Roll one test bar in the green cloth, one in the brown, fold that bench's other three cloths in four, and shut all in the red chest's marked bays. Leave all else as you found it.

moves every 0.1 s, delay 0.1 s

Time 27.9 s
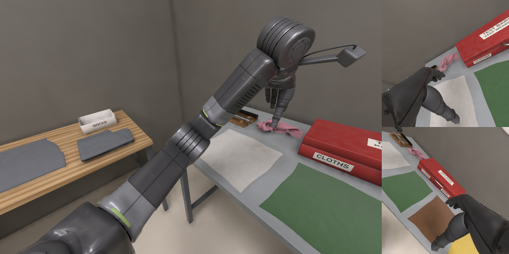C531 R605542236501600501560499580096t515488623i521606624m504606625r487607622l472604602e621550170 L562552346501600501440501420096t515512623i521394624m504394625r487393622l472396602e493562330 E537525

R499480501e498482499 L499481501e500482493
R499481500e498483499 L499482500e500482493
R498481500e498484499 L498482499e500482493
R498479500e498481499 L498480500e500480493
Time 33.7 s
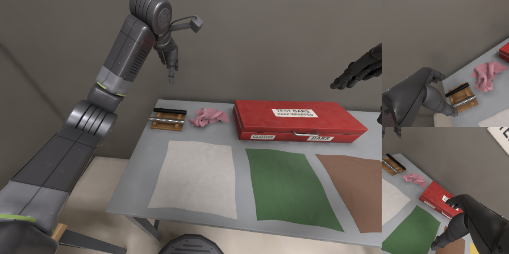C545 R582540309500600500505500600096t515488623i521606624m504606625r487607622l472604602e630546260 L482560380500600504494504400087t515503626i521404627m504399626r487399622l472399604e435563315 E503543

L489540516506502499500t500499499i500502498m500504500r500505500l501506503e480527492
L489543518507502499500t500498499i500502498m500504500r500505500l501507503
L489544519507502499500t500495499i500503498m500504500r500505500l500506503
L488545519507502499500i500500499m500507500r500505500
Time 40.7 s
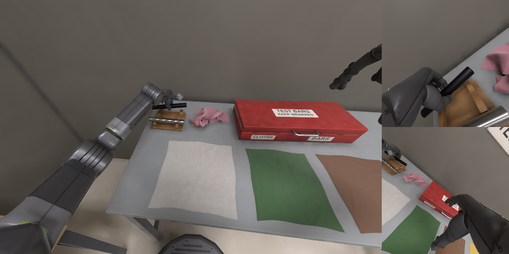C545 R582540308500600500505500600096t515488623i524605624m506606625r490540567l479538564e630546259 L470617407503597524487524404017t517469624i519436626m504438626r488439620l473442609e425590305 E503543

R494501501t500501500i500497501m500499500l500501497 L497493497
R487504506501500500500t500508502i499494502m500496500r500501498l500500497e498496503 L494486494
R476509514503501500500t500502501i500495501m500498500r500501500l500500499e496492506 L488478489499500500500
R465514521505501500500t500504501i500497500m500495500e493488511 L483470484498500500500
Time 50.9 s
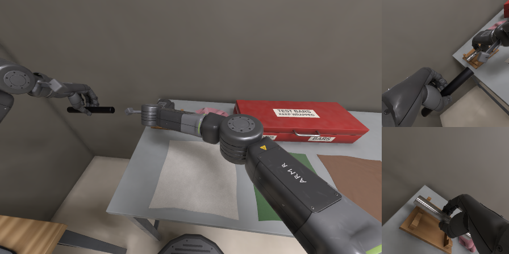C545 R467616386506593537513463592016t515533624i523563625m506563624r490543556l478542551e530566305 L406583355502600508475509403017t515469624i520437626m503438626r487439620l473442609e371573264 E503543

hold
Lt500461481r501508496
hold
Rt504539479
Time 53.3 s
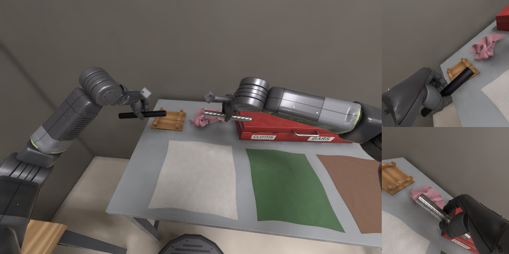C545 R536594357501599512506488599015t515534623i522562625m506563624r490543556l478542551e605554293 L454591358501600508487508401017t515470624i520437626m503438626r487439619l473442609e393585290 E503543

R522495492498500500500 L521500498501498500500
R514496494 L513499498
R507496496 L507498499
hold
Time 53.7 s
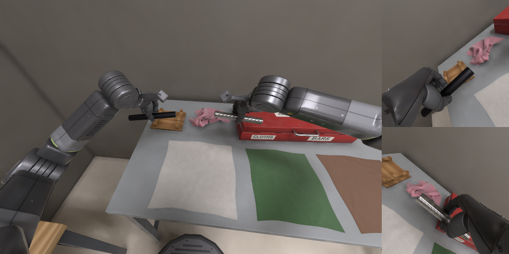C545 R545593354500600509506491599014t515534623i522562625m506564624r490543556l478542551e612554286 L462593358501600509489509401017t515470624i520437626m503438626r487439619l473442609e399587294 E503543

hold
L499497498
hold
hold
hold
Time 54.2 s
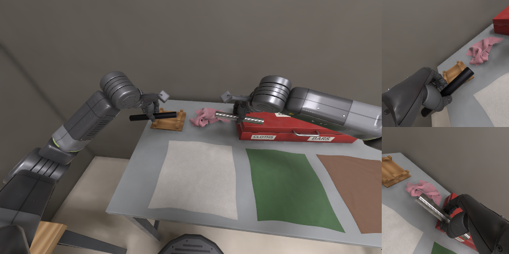C545 R545593354500600509506491599014t515534623i522562625m506564624r490543556l478542551e613554286 L462593358501600509489509401017t515470624i520437626m503438626r487439619l473442609e400587295 E503543

hold
L499496499
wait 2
L500497498m501510496r501507497
Rt503536481
B499497500
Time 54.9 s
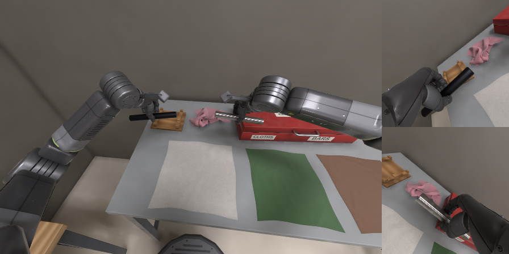C545 R545593354500600509506491599014t515534623i522562625m506564624r490543556l478542551e613554286 L462593358501600509489509401017t515470624i520437626m504438626r487439619l473442609e400587295 E503543

B495491499
B491483498
B487476498
B484469498
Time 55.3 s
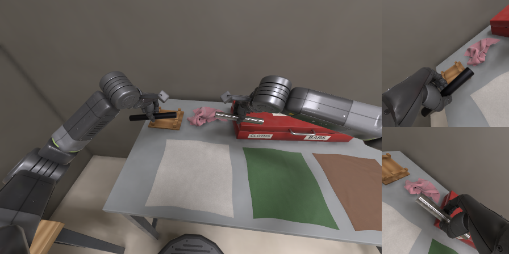C545 R546593353500600509506491599014t515534623i522562625m506564624r490543556l478542551e613554286 L463593357502600509489509401017t514469624i520437626m504438626r487439619l473442609e400587294 E503543

B480463497
B478458497
B475454497
R499497499 B473449496
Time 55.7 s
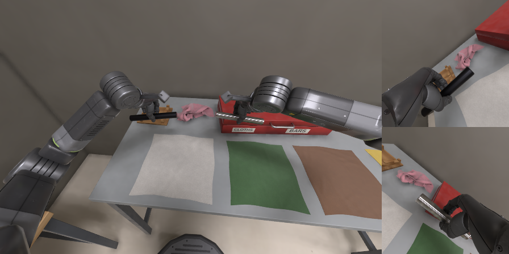C545 R545593354500600509506491599014t515534623i522562625m506564624r490543556l478542551e611554287 L463593357501600509489509401017t515469624i520437626m504438626r487439619l473442609e398587296 E503543

B471445496
B469442496
B468440495
B468439495
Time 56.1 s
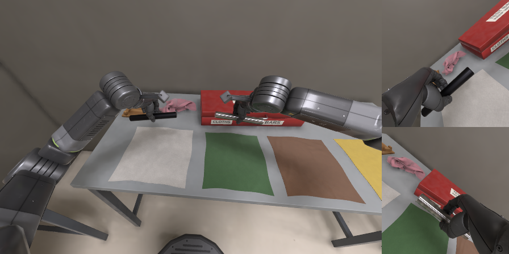C545 R545593354500600509506491599014t515534623i522562625m506564624r490543556l478542551e610554288 L462593357501600509489509401017t515469624i520437626m504438626r487439619l473442609e397587296 E503543

B467439496
B467438496
B468440495
B469442495
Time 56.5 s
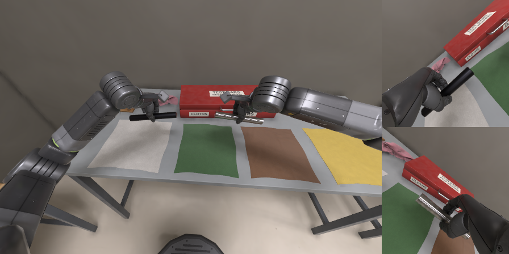C545 R545593354500600509506491599014t514534623i522562625m506564624r490543556l478542551e610554288 L462593358501600509489509401017t515469624i520437626m504438626r487439619l473442609e396587296 E503543

B470445496
B473448496
B475452496
B477458497
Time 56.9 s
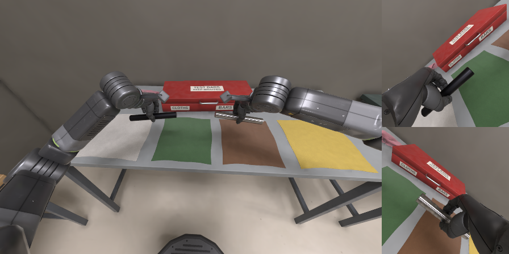C545 R545593354500600509506491599014t514534623i522562625m506564624r490543556l478542551e610554288 L462593358501600509489509401017t515469624i520437626m504438626r487439619l473442609e397587296 E503543

B480463498
B484469498
B487475498
B490482498
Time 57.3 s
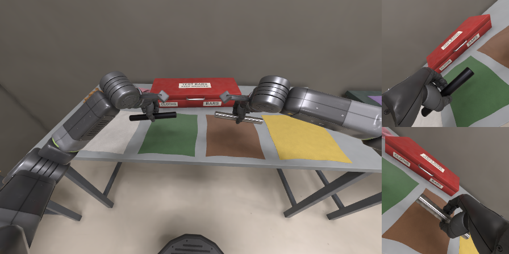C545 R544593354500600509506491599014t514534623i522562625m506564625r490543556l478542551e612554287 L462593358501600509489509401017t515469624i520437626m504438626r487439619l473442609e399587295 E503543

B494489499
Rm499480490 B498495500
hold
hold
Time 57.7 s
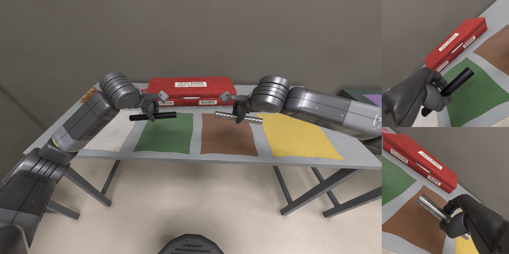C545 R544593354500600509506491599014t514534623i522562625m503563624r490543556l478542551e612554287 L462593358501600509489509401017t515469624i520437626m504438626r487439619l473442609e399587295 E503543

Rm503481491
L501495497
hold
Rt504532484i498482493m498480490
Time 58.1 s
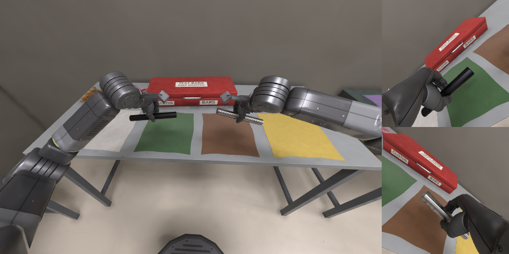C545 R545593354500600509506491599000t514546619i522555622m507555621r490543556l478542551e613554286 L462593358501600509489509401017t515469624i520437626m504438626r487439619l473442609e400587294 E503543

Rt506524486m498488494
Rt506524486i498486494
Rt506525485i498485493m497485492
R500495498500500500500t506523486i498483493 E500501
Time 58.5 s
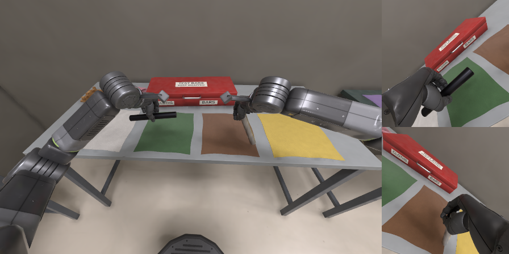C545 R545594354499600509506491599000t515551618i521554623m503552622r490544556l478542551e613554286 L462593358501600509489509401017t515469624i520437626m504438626r487439619l473442609e400587294 E503543

Rm500488493 E495510
Rt503525485i495482492m496487494 E489521
Ri494483492 E487525
Rt503526484i494482492m497487493
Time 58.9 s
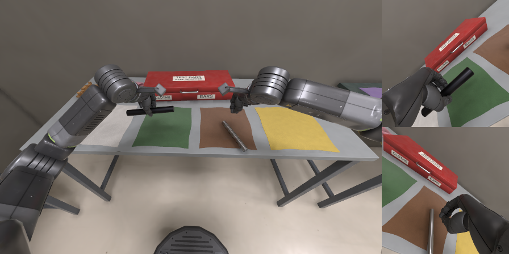C548 R542592356499600509503491600000t518550619i524554624m508550622r490544556l478542551e612552290 L459592358501600509492509401017t515469624i520437626m504438626r487439619l473442609e398586293 E501546

Rt503527483i495480491m497487492
Rt504527483m498486492
Ri494482491
R500499498t504520486
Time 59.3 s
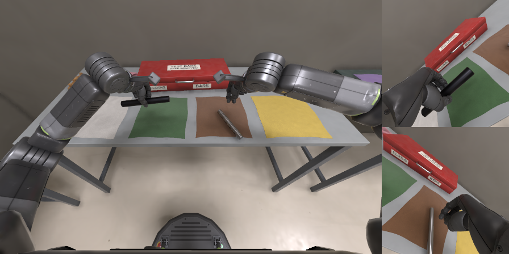C551 R539591357499600509501491600000t516558616i524549623m505542618r490544556l478542551e610552293 L456591357501600509494509401017t515469624i520437626m504438626r487439619l473442609e397585291 E500549

Rm500495497
hold
R500501499 L501498499
L502503500500500501500
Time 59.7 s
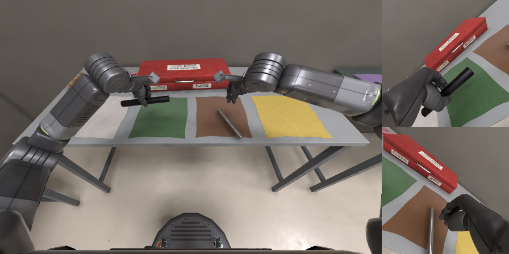C551 R538591357499600509501491600000t515558616i523549623m505541617r490544556l478542551e610552293 L456591357501600509494509401017t515469624i520437626m504438626r487439619l473442609e397585291 E500549

Rt505519487 L503510502499501502500
L505518505498501503500
L508525507498501504500
L509530508498502504500
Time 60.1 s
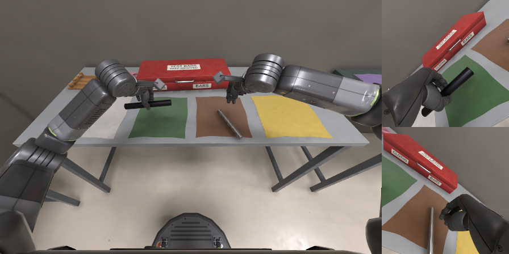C551 R538592357499600509501491600000t515558616i523549623m505542617r490544556l478542551e610552293 L457598359498600507493506400017t514469624i520437626m504438626r487439619l473442609e398587291 E500549

L509532508497502504500
L508532507498502504500
L507531506498502504500
L505527504
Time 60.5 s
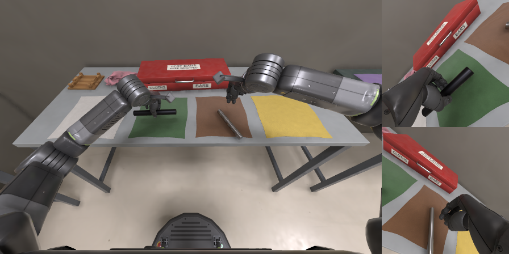C551 R538592357499600509501491600000t515558616i523549623m505542617r490544556l478542551e610552293 L461614363492600503489502401017t514469624i520437626m504437626r487439619l473442609e402591291 E500549

L503522502500501502500
L501518500
L501514499500500500500
L501513498
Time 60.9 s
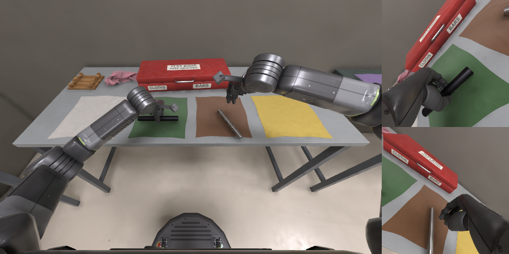C551 R538592357499600509501491600000t515558616i523549623m505542617r490544556l478542551e610552293 L462625364489599502488500401017t514469624i520437625m504437626r487439619l473442609e405596289 E500549

L500510499
L500506499
L500503499
hold
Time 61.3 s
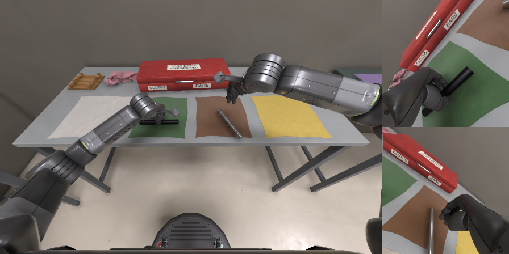C551 R538592357499600509501491600000t515558616i523549623m505542617r490544556l478542551e610552293 L462630364490599501488500401017t514469624i520437625m504437626r487439619l473442609e405598288 E500549

L500497499t506457477i500526489m501515493r501501501l500501500
hold
hold
Lt505456477i498526489r500503499l500501500
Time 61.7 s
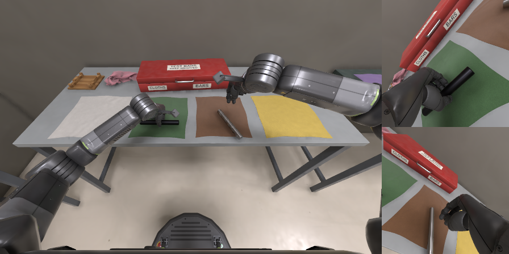C551 R538592357499600509501491600000t515558616i523549623m505542617r490544556l478542551e610552293 L462630364489599502488500401017t516469624i522437626m504438626r488438621l473443609e405598288 E500549

hold
hold
hold
hold
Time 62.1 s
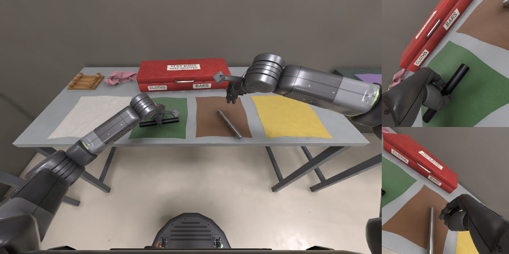C551 R538592357499600509501491600000t515558616i523549623m505542617r490544556l478542551e610552293 L462630364489599502488500401016t518468624i515436626m504438625r488440620l473444609e405598288 E500549

Lt502465483i505524491m501513495l500501500
Lt500471489i505520494m501511497r500500501
L500499499t499475490i502518494m501509497r500499501l500499500
L500500499t497486496i499510497m500504498r500497501l500494500
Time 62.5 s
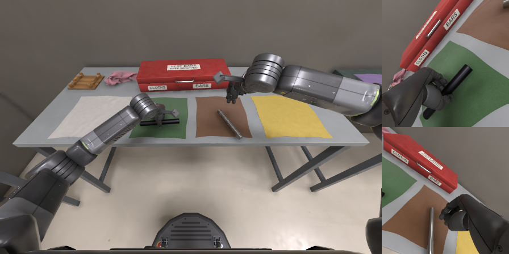C551 R538592357499600509501491600000t515558616i523549623m505542617r490544556l478542551e610552293 L462630364489599502488501401017t519469625i521437626m504438626r488439621l473444609e405598288 E500549

Lt497498499i500501499m500498499r500495501l498490501
Lt497502499i501498499m500497499l500492500
Lt497501499m500497499l500493500
Lt497499500i501500500m500499500r500501500l501498500
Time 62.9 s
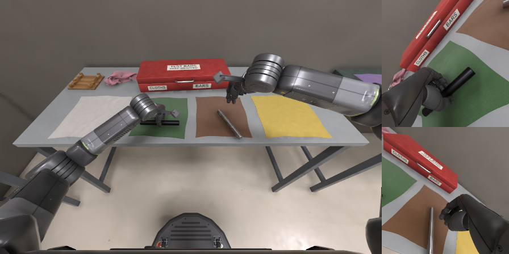C551 R538592357499600509501491600000t515558616i523549623m505542617r490544556l478542551e610552293 L462630364490599502488501401022t517472625i521435625m504435625r488435622l472435609e405598288 E500549

Lt497504500i501495500m500495500r500495500l500494500
Lt498505500i501494500l500495500
Li500494500
Lt501500500i500499500m500500501r500499500l500499500
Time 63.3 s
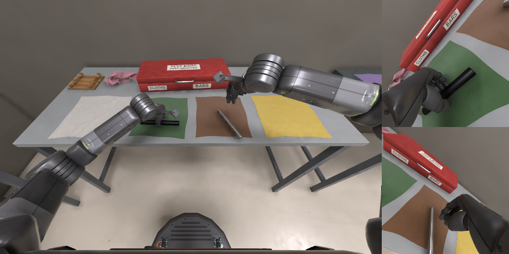C551 R538592357499600509501491600000t515558616i523549623m505542617r490544556l478542551e610552293 L462630364489599502488500401031t514476625i522430625m504431625r488431622l473429609e405598288 E500549

Lt501504500i499494500m500495500r500495500l500495500
hold
Lt501504500i500494500
Li500497500
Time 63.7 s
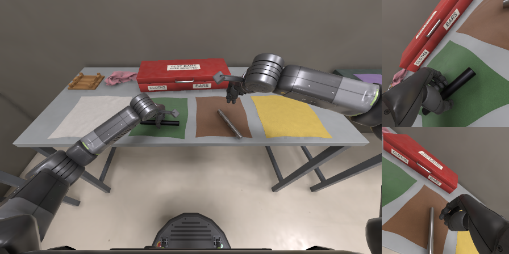C551 R538592357499600509501491600000t515558616i523549623m505542617r490544556l478542551e610552293 L462630364489599502488500401040t514480624i521425625m504426625r488426622l473424609e405598288 E500549

L500497499
L500492499e498495503
L500486499i500502500
L499483499i500503500
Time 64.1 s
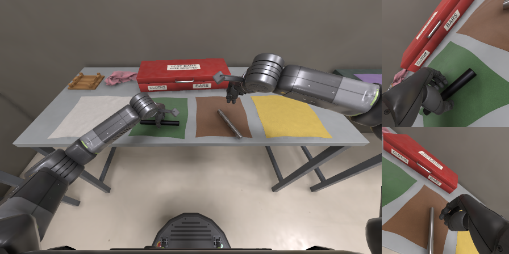C551 R538592357499600509501491600000t515558616i523549623m505542617r490544556l478542551e610552293 L462628364489599502488501401042t515481624i521423625m504425625r488425622l473424609e405597289 E500549

L495480496500502498500
L487476491500504495500
L482477488499505494500
L481480487498506493500
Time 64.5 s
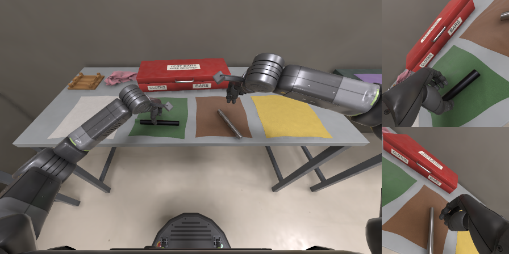C551 R538591357499600509501491600000t515558616i523549623m505542617r490544556l478542551e610552293 L458619362494600502485501401041t515481624i521426625m504425625r488425622l473424609e401594288 E500549

L486486491498504495500
L494494496499502498500
hold
hold
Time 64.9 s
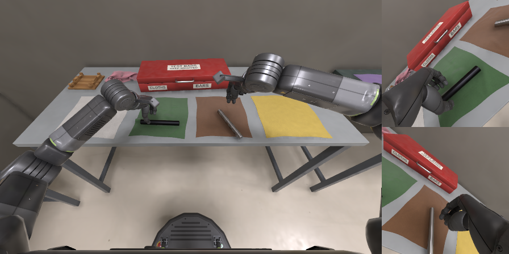C551 R538591358499600509501491600000t515558616i523549623m505542617r490544556l478542551e610552293 L454615359500600500479500402041t515481624i521426625m504425625r488425622l473424609e394592284 E500549

hold
hold
R500499499500501500500m500495498
R501501499500503500500t503509495i497491496m500500501r500498502l500499501
R501504500500505500500t501490504i499501500m500510505r500496505l501498506
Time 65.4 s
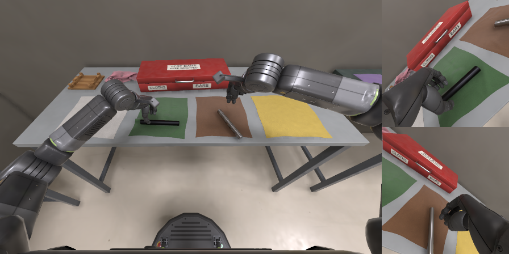C551 R539592358499600509502491600000t515558617i523549623m505541618r490543556l478542551e610552293 L454615359500600500479500402041t515481624i521426625m504425625r488425622l473424609e394592284 E500549

R501506501500507500500t500480507i501507502m500515507r500499506l500499505
R501507501499510500500t500476507i501509501m501518507r500499505l500499504
R502509501499512500500t500479508i501506502m501515508
R503511501499514500500t499476508i501509502m501518508r500500502l500500502
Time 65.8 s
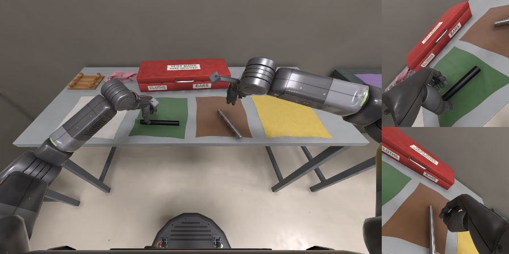C551 R539595358500600508515492599000t516556616i524553624m505544617r490541562l478540557e608553295 L454615359500600500479500402041t515481624i521426625m504425625r488425622l473424609e394592284 E500549

R503512502499515500500t499478508i500506502m501516508r500500502l501500502
R503512503499517500500t499474507i500509501m501520507r500500502
R503513502499517500500t499478507i500505501m501516507r500500502l501500501
R503514502499518500500t499473508i500510501m501521508l500500501
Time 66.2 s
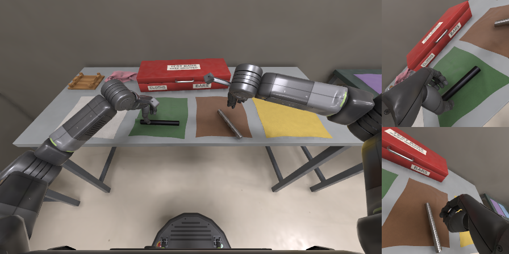C551 R541600360501600506538494592000t517554617i525556624m505546617r490540565l479539559e603555299 L454615359500600500479500402041t515481624i521426625m504425625r488425622l473424609e394592284 E500549

R504515503499518500500t498486504i499503500m501509504r500500501
R504515503499518500500t499491501i499506500m500507501
R504515502499519500500t500497500i500502500m500502500
R503514502499519501500t500494500i500506500m500506500
